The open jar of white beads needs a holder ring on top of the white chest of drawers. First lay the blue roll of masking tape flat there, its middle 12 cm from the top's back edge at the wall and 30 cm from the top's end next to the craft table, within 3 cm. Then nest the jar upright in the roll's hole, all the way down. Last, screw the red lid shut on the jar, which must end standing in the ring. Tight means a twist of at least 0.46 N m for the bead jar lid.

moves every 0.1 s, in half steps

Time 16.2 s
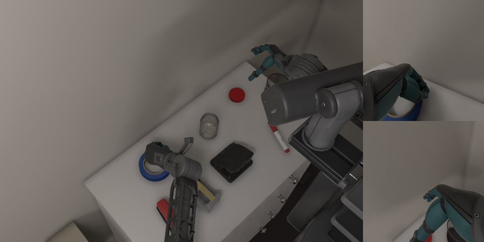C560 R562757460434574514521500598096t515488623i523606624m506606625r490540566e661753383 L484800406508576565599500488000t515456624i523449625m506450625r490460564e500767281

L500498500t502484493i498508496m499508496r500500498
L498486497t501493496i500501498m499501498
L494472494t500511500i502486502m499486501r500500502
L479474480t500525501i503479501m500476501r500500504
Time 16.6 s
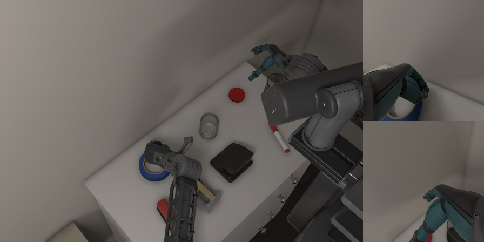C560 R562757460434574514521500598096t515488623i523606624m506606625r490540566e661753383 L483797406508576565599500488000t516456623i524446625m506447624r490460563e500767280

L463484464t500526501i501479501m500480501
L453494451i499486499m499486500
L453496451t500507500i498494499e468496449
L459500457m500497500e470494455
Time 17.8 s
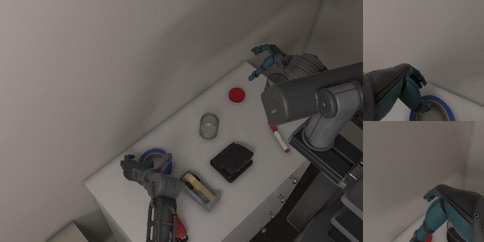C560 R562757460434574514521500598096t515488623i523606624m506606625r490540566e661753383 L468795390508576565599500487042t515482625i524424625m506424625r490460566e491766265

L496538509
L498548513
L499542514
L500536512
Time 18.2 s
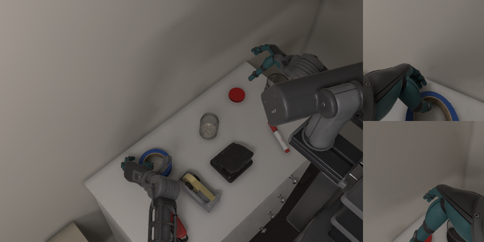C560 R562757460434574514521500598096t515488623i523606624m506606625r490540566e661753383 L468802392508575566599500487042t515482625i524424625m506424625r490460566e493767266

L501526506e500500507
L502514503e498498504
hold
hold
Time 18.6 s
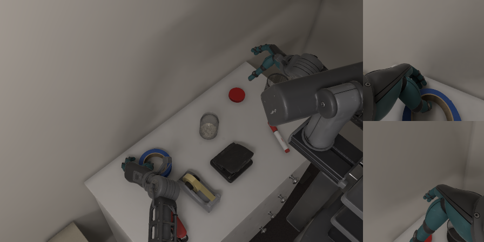C560 R562757460434574514521500598096t515488623i523606624m506606625r490540566e661752383 L467806394508575566599501488042t515482625i524424625m507426625r490460566e493767268

hold
hold
Lt500494500i500505500m500504501
L502506499
Lt500494500i500505500
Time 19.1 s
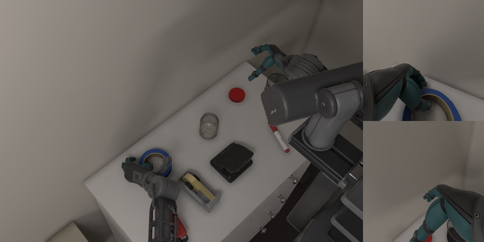C560 R562757460434574514521500598096t515488623i523606624m506606625r490540566e661753383 L467806394507575566599501488037t515479625i524427625m507426625r490460566e493767268

Lt500495500i500505500m499505500
Lt500495500i500504500m499505500
Lt500495500i500505500m499505500
Lt500495500i500505500m499505500
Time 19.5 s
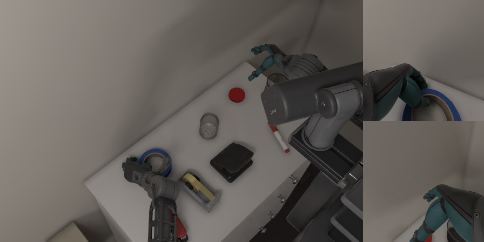C560 R562757460434574514521500598096t515488623i523606624m506606625r490540566e661753383 L467806394507575566599501488025t515472625i524433625m507430625r490460566e493767268

Lt500495500i500505500m499505500
Lt500495500i500505500m499506500
Lt500494500i500505500
Lt500494500i500505500m500506500
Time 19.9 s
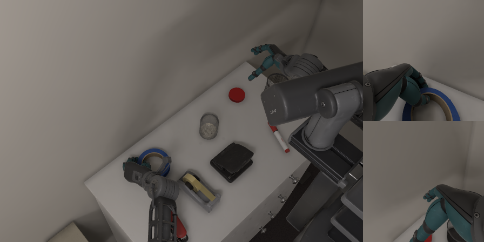C560 R562757460434574514521500598096t515488623i523606624m506606625r490540566e661753383 L467805394507575566599501488017t515468625i524438625m507433626r490460566e493767268

Lt500500499i500500499m500506500
Li500500499m500506499
Lm499506499
Lm499506499
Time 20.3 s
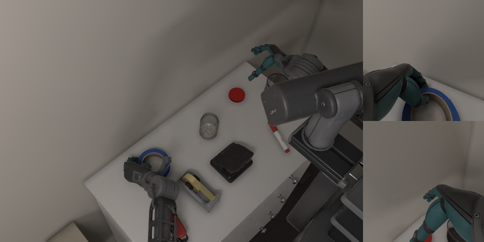C560 R562757460434574514521500598096t515488623i523606624m506606625r490540566e661753383 L467806394507575566599501488015t515468624i524438625m507437625r490460566e493767268

Lm499506500
Lt500495499i499502500m499502499
Lt501485496i499506498m499506497r500500498
Lt503477492i498510497m499510495r500500497
Lt503476490i498512495m499513494
L505498497i498512496r500500497
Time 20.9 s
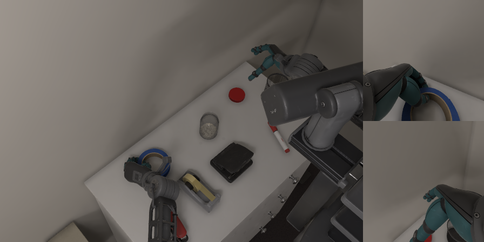C560 R562757460434574514521500598096t515488623i523606624m506606625r490540566e661753383 L467806394508575566599501487011t515465624i524439625m507439625r490460564e493767268

L508480498r500500497
L521464509
L538456529t502484494i499508497m499509496r500500497
L556466546t503483494m499510496
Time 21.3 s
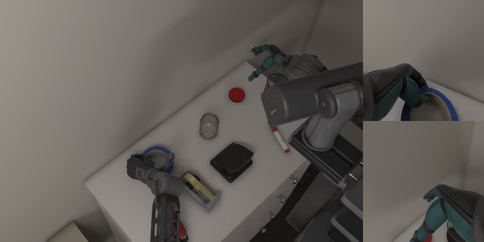C560 R562757460434574514521500598096t515488623i523606624m506606625r490540566e661753383 L471800396508575566599500488011t514465624i524440625m507439625r490460560e494767270

L564486555t503480493i498509497m499511496r500499497e526500554
L557508550t504477491i498510496m499512495
L543526538t504476490r500499498
L528538521r500499498
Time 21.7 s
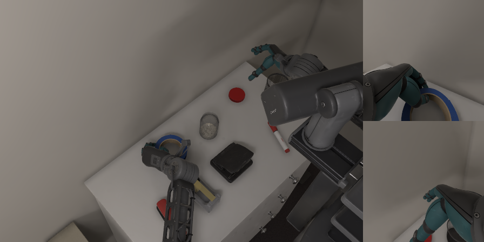C560 R562757460434574514521500598096t515488623i523606624m506606625r490540566e661752383 L482800406508575566599500488010t514466624i523441625m506440625r490459557e500768279

L514538508500502500500r500499499
L504528502
hold
hold
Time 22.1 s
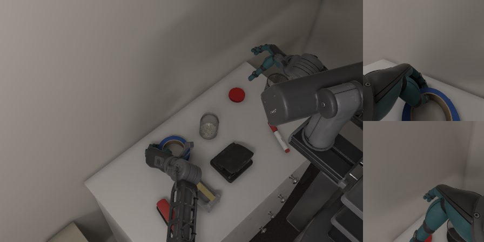C560 R562757460434574514521500598096t515488623i523606624m506606625r490540566e661752383 L484806407508575566599501487010t515465624i524440625m506440625r490458556e502768280

hold
R498504501502494496500t500511501i500492501m500489500 Lt502488496i499506498m500506498
R499510503504486495500 Lt500501500i500501500m500501500
R499518505507476492500t500507501i501493501m500495500 Lt500502500i500498500m500498500
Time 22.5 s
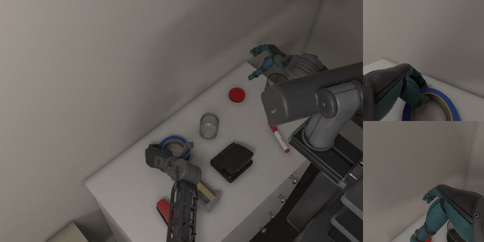C560 R562758461435575512516498599087t515496624i523599625m506598625r490540566e662751383 L484806407508575566599501487012t515467624i524440625m506440625r490458556e502768280

R497522506508472491500i501499500m500499500 Lt500503500i500495500m500495500
R494524506511466487500t500501500i500498500m500499500 L500492500t500510500i500488500m500488500r500501502
R492526507511464487500t500501500 L499474498t500525500i500477501m500477501r500501505
R492528507513464486500 L501454502t500532500i500469501m500468501r500502506
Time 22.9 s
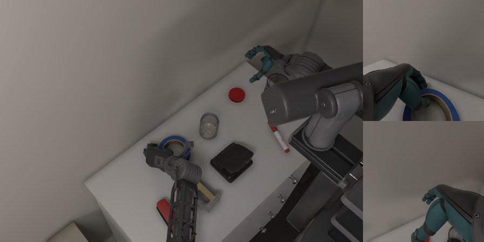C560 R561763461440580503494491599082t515498625i524596625m506596625r490540566e666746386 L484804407508575566599500487036t515478624i524427625m506428625r490459558e502768280

R493526508514464488500 L505448504502504499500t500527500m500472500r500501506e483494498
R494528506511462487500 L510458506504514495500i500485500m500484500r500501505
R492526507511462487500 L514474508508522493500i500494500r500500503
R492528507511462487500 L520488511509526492500i500498499r500500502
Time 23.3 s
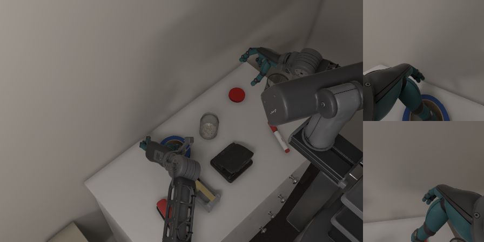C560 R560769462448585495467485593082t515498624i523595625m506596625r490540566e669737392 L486795408516573567598498479089t515505624i524401626m506401625r490460565e498767279

R494528506513464486500 L523496512512526493500
R494528506513464486500 L523500512511528491500
R491528505511464487500 L523500512511528491500i500499500
R492528507511462487500 L523498512509528492500
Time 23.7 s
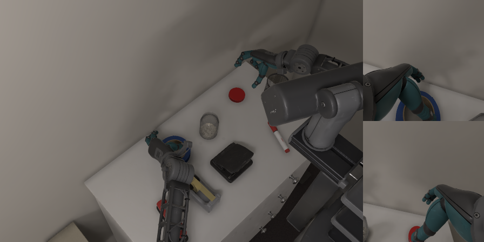C560 R559775463458590491443482580082t515498625i523595625m506596625r490540566e668731398 L492795410532567567592496461090t515506624i524401625m506401625r490460566e494766277

R492526507513462486500 L523498512509528492500
R494526506513462486500 L523500512509528492500
R490528503511462487500 L521500513511528491500
R493530504511464487500 L523500512511528491500
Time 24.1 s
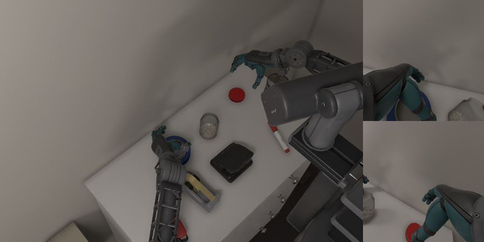C560 R558780464470595488423483561082t515498625i523595625m506596625r490540566e662732401 L497794413548560564582495443090t515506624i524401625m506401625r490460566e488762277

R491528505513464486500 L523498512512528493500e455466514
R491528505513462486500 L523498512510528494500
R491528505513462486500 L522498515509526492500
R493528504513462486500 L522500515509526492500
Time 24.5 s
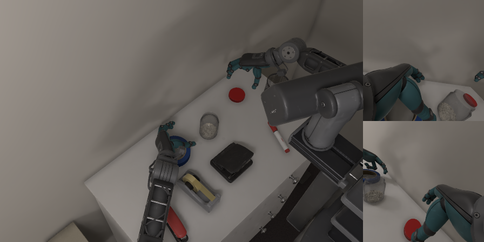C560 R557786465480597490410486541082t515498625i523595625m506596625r490540566e654736403 L502794415561554558571496430090t515506624i524401625m506401625r490460566e480755281

R492528502513464486500 L524500514509526492500
R493528504513466486500 L519498512509524492500
R493526504511468487500 L514496513508520493500
R495522503509470488500 L513498511507518496500
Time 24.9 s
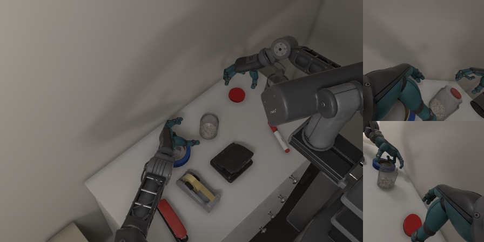C560 R555792466493600495401493513082t515498625i523595625m506596625r490540566e646738406 L508794418574546549556498418090t515506624i524401625m506401625r490460566e470739292

R495520503508474491500 L514500508505516497500
R497518502507478492500 L512500505504514495500
R498514501505482493500 L511502503502512496500
L506500503502508499500
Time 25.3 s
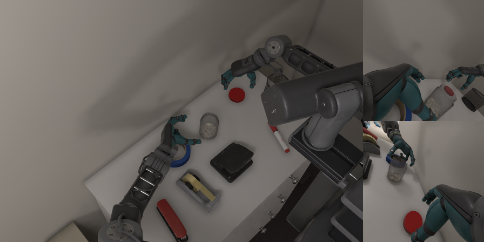C560 R555796467499600499400499497082t515498625i523595625m506596625r490540566e641738408 L510794419580542543548499412090t515506624i524401625m506401625r490460566e469726303

R498502501502496499500
L502500499500502500500
hold
hold
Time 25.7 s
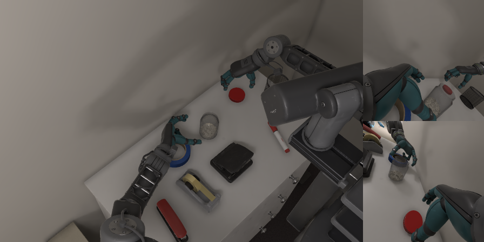C560 R555796467500600500400500495082t515498625i523595625m506596625r490540566e640738408 L510793419580542542546500411090t515506624i524401625m506401625r490460566e470725304

hold
R504522500 L518508508
R507542500 L538516515
R507552500499502498500 L553520520
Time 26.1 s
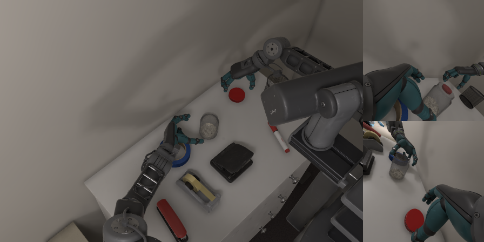C560 R555799467500600500400500495082t515498625i523595625m506596625r490540566e640740407 L512794420580542542546499411090t515506624i524401625m506401625r490460566e472727305

R503546501 L550518519
R500538500 L544512521
R502530499 L539510519
R500516500 L532508516
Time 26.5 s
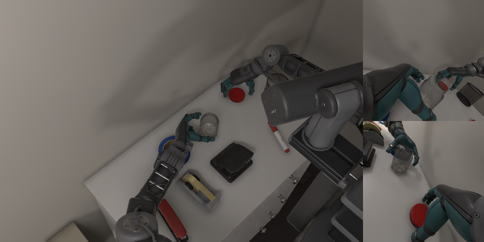C560 R556808467500600499400500496082t515498625i523595625m506596625r490540566e637742406 L523798424581542542546499411090t515506624i524401625m506401625r490460566e478732308

L521506513
R500500500 L513502506
hold
hold
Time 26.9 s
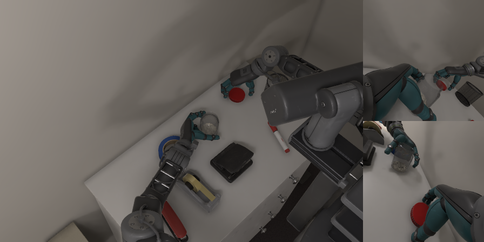C560 R556809467500600500400500496082t515498625i523595625m506596625r490540566e637742406 L526798426581542542546500411090t515506624i524401625m506401625r490460566e480734310

hold
hold
Rt500504500i500495500m500495500 Lt500495500i500505500m500505500
hold
Rt500504500i500495500m500495500 Lt500496500i500505500
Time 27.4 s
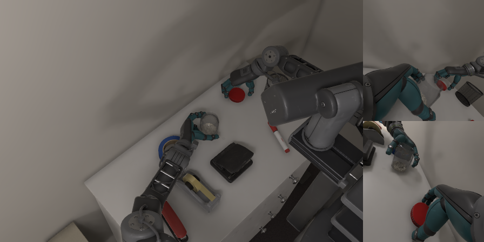C560 R556809467500600500400500496074t515502625i523591625m506591625r490540566e637742406 L526798426580542542546500411081t515501624i524406625m506405625r490460566e480734310

Rt500504500i500495500m500495500 Lt500496500i500505500m500505500
Rt500504500i500495500m500495500 Lt500496500i500505500m500505500
Rt500504500i500495500m500495500 Lt500496500i500505500m500505500
Rt500504500i500495500m500495500 Lt500496500i500505500m500505500
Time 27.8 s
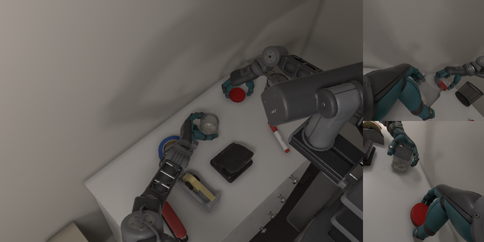C560 R556809467500600500400500496064t515506625i523585625m506586625r490540566e637742406 L526798426580542542546500411071t515497624i524412625m506411625r490460566e480734310

Rt500504500i500495500m500495500 Lt500496500i500505500m500505500
Rt500504500i500495500m500495500 Lt500496500i500505500m500505500
Rt500504500i500495500m500495500 Lt500496500i500505500m500505500
Rt500501500i501500500m500499500 Lt500496500i500505500m500505500
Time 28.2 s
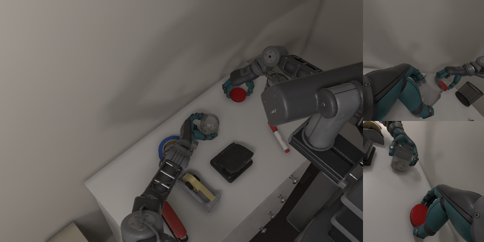C560 R556809467500600500400500496058t515508625i524581626m506581626r490540566e637742406 L526798426580542542546500411062t515493624i524417625m506416626r490460566e480734310

Rt501517498i500493499m500493498r500500499 Lt500501500i500499500m500505500
Rt502534494i499485498m500485496r500500497 Lt501491500i500504500m500504499
Rt503545488i498478496m500479494 Lt502473497i499512499m500511497r500500498
Rr500500497 Lt503457491i498520497m500518495r500500497
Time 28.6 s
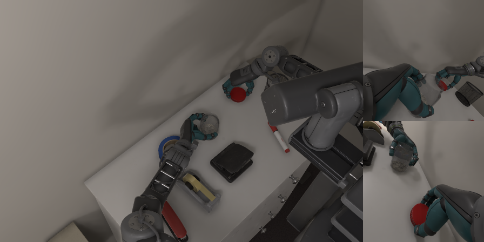C560 R556809467500600500400500496053t515512624i525580625m506580625r490540563e637742406 L526798426580542542546500411059t515492624i524418626m506418625r490460565e480734310

Rt504545487i497475495m500476493r500500497 Lt503455488i498522496m499521494
R500488500 L500492500t503454487i498524495m499523493r500500497
R499470498r500500497 L500476500r500500497
R497446495500498500500 L494460497t504455487
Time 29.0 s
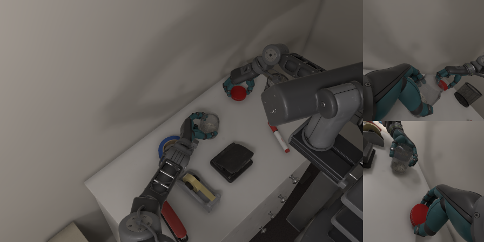C560 R556805467500600500400500496053t515511625i524579625m506579625r490540560e638742406 L526796426580542542546499411057t514490625i523418625m506418625r490460561e479733309

R489426485500494500500t505546486m499478493r500501497 L482448489500498500500r500500497
R479418468500488500500 L464454474500496500500
R467420447500482500500e516476512 L448472461500496500500r500499497
R457428433500476500500r500501499 L435490452500496500500
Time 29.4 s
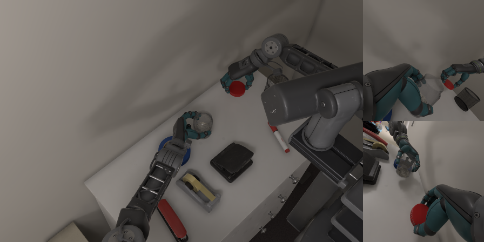C560 R551789459500600500401500486053t516511625i524579625m505579625r490541557e642737408 L518788420579542544549500413057t514490624i523418625m506418625r490459558e471733300

R449436423500472500500 L430496450500494500500
R446442418500470500500 L432500449500494500500r500499499
R447446415500470500500t504545486r500501499 L434502450500496500500
R450446421498472501500 L441498458502496499500
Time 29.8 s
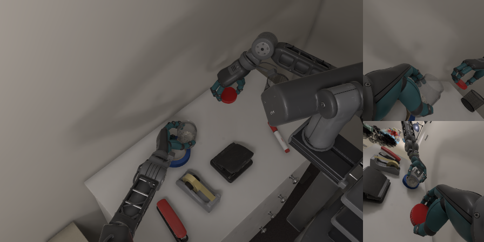C560 R542779445500600501405501469053t516511625i524579625m505579625r490542557e640736409 L506788412578543547552500414057t514490624i523418625m506418625r490458557e463730290

R452448424497472499500 L447498464m500523494r500499499
R456452431497474499500 L460506470500496500500
R461458440500478500500 L469510479
R468466449500482500500 L483512487
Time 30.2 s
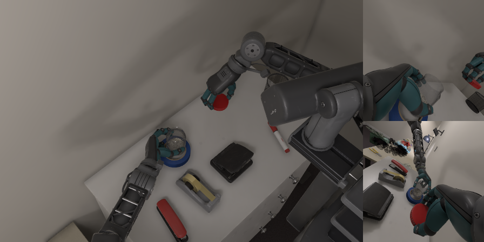C560 R533769431500600500412500453053t516512625i524580625m505579625r490543556e633736411 L497789405576542549554500416057t514490624i523418625m506418625r490457556e459727284

R473472458500484500500 L492506493
R479478471500488500500
L500500500
hold
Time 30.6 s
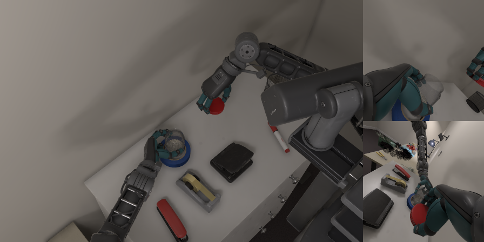C560 R529764424500600501416501446053t516512625i524580625m505579625r490543556e629736412 L496790405576542549554500416057t514490624i523418625m506418625r490457556e459727284

hold
R500500500t502545486m501478493r500501500
R499500498498500501500 L500502500
R486504492497496502500 L499508503499500498500
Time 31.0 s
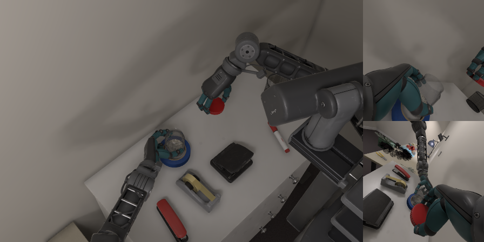C560 R529765424500600500416500446053t515511624i524580625m505580625r490543556e629736412 L496790405576542549554500416057t514490624i523418625m506418625r490457556e459727284

R472508484496490505500 L499516505498500497500
R453514474495484507500 L496520505
R443518468492482509500 L498522501
R433522460490478510500 L500524500
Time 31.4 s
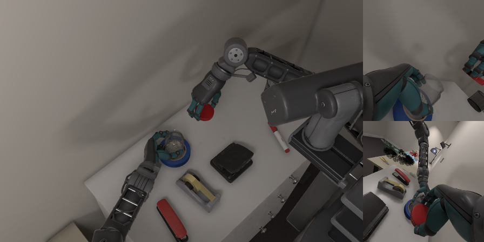C560 R519768419495600495423493437053t514511624i524579625m505580625r490544556e621739410 L496794405577541548554498416057t514490624i523418625m506418625r490457556e460727287

R429524458490476510500 L500524500
R429528460491478512500 L500522500
R434532462493482511500 L500520500
R447540468495486507500 L500514500
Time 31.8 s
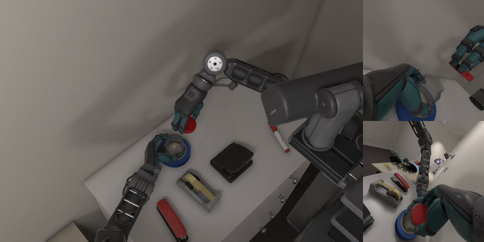C560 R505774410489599487434483427053t514511624i524579625m505580625r490544556e608742407 L496798405577541548554498416057t514491624i524418625m506418625r490457556e462729289

R457540477498492504500
R468538484498496501500
R478532485
R489520493t505545486
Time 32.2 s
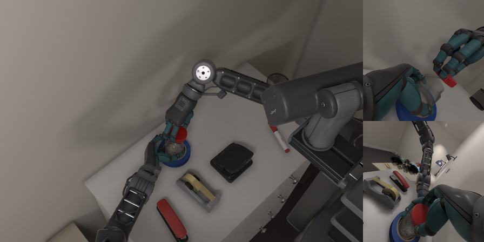C560 R499780407489598486436482425053t514511624i524579625m505580625r490544556e600744404 L496798406577541549554499416057t515491624i524418625m507418625r490457556e462729289

R496508498501500502500
hold
hold
R501512502498500501500
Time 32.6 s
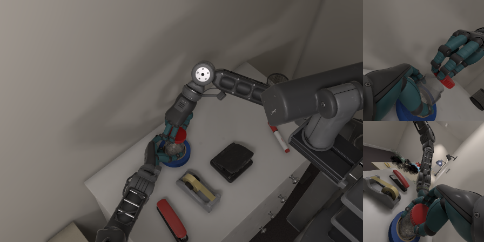C560 R499781406488598486436482425053t515511625i524580625m505580625r490544556e600744403 L496798406577541549554499416057t515491624i524418625m507418625r490457556e462729289

R500524504
R500524500
R495514496
R492508491
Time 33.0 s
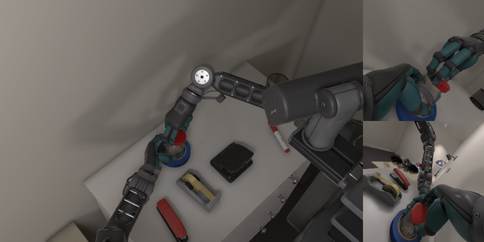C560 R498785406487598485436481425053t515511625i524580625m505580625r490544556e600745402 L496798406577541549554499416057t515491624i524418625m507418625r490457556e462729289

R490504487
R489502485502500499500e494494501
R491502489504500495500e493492504
R494502494509500492500
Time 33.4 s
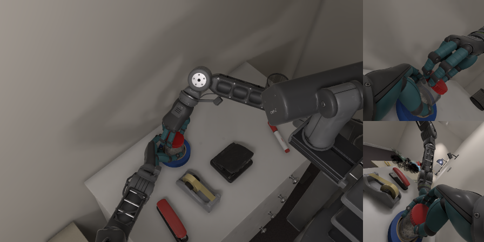C560 R497786405490599487436484425053t515511624i524579625m506579625r490544556e598744402 L496798406577541549554499416057t515491624i524419625m507418625r490457556e462729289

R496504493512500489500
R496504493514500488500
R498508497514500488500
R499510498513500490500
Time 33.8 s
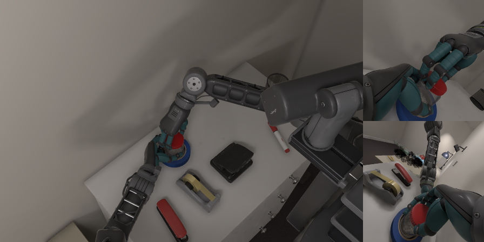C560 R496787404497600496435495424053t515511624i524579625m505579625r490544556e596742403 L496798405577541549554499416057t515491624i524419625m507419625r490457556e462729289

R502512499508500493500 L502502499
R503510501
hold
R503510501502500499500i496475494m501478494
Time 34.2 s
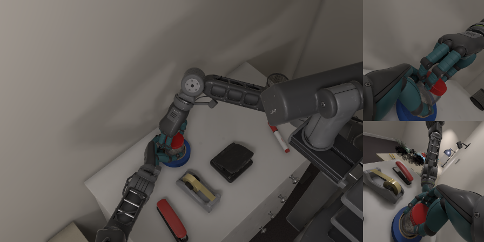C560 R496787404499600499435499424053t516511624i524579625m506579625r490544556e595742403 L496798405577542549554499416057t515491624i524419625m507419625r490457556e462729289

hold
hold
R503506501499516498500
R503502501499536498500 Lt505454487i498523496
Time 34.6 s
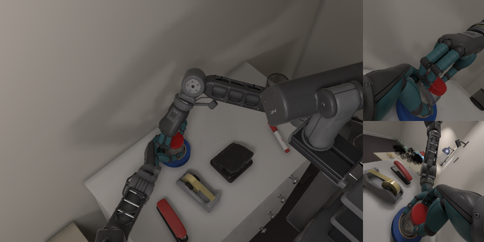C560 R496787404500600499430499428053t516511624i523579625m507579625r490544556e596742403 L496798405577541549554499416057t515491624i524419625m507419625r490457556e462729289

R503502501500566500500
R500504500502592499500e562538487
R503504501500608500500e556550470
R503504501500612500500
